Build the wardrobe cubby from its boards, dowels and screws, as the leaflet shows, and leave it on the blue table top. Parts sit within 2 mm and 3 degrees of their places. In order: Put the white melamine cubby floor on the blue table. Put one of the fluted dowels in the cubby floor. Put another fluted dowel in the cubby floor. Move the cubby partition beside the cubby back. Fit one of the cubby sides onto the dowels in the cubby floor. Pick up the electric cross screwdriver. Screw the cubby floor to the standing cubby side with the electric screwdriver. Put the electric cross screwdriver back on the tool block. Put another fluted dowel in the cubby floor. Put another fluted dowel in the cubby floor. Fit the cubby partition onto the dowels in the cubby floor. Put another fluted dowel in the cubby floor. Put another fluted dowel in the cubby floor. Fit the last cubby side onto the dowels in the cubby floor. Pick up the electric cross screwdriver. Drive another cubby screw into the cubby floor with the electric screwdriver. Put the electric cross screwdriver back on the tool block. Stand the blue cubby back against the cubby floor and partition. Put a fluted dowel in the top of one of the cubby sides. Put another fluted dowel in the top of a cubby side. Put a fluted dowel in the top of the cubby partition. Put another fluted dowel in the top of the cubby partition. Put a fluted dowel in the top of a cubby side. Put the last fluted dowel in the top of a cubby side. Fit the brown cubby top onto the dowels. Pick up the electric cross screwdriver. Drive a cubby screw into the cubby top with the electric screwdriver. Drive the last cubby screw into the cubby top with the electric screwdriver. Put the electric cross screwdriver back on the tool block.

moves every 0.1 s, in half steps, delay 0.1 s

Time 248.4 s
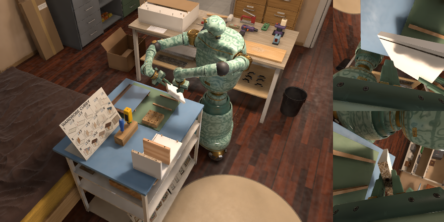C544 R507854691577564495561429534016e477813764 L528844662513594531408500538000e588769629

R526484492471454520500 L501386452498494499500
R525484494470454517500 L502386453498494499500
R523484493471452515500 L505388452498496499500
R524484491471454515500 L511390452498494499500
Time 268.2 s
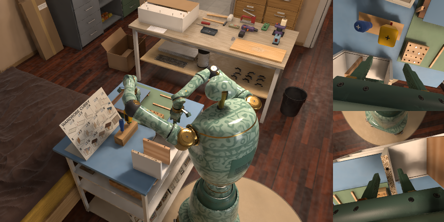C544 R516846579498600499456498410044e571776624 L445834602508600496543500590075e456770534

L444516511
L481508502502500505500
L498504499
hold
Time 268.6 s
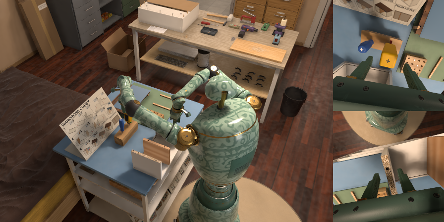C544 R516846579498600499456498410044e571776624 L435837604502600498543501590075e456773537

hold
hold
L502504501
R503504499
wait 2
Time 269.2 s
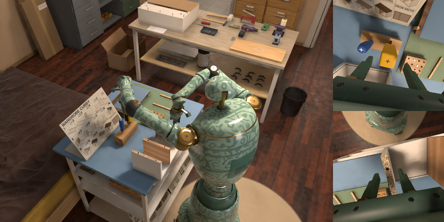C544 R516847579498600499456498410044e571776624 L435837604501600498543501590075e456773537

R500502500
hold
L500502500502502501500
L496498503506502505500
L496496503506502507500
R501502498 L500498500503502504500
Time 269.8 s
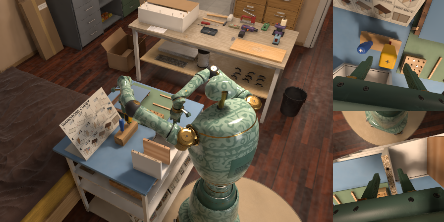C544 R516847579498600499456498410044e571776624 L434837605500600500544500590075e455773536

hold
L500502500
hold
L500518500
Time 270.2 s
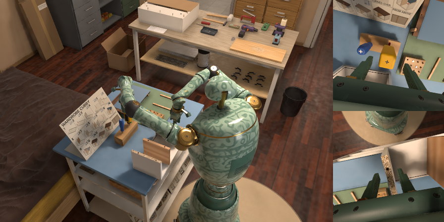C544 R516847579498600499456498410044e571777624 L434836605498600502545499589075e455772535

L502548501
L502564501
L500560500
L500556500
